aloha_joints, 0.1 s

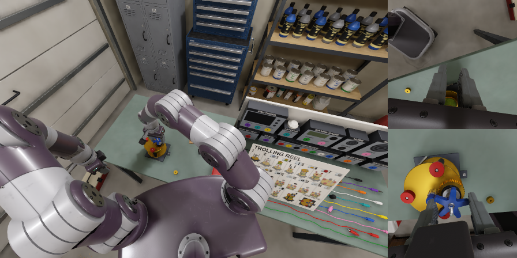R joints -37 47 24 69 0 39 62, 441 98 173, 0 0 -100, -42 -91 0, 53. L joints 32 1 47 108 0 23 -91, 305 341 240, 0 0 -100, 87 50 0, 22. Torso joints 899. Base. Camera 11 -12 902, 53 -12 -84, -22 -98 0
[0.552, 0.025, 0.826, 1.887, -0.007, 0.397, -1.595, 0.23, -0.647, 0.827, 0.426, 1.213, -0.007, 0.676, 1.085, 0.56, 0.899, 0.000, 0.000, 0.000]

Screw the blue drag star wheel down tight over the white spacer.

[0.552, 0.024, 0.826, 1.888, -0.007, 0.396, -1.595, 0.23, -0.646, 0.821, 0.431, 1.219, 0.002, 0.666, 1.592, 0.45, 0.899, 0.000, 0.000, 0.000]
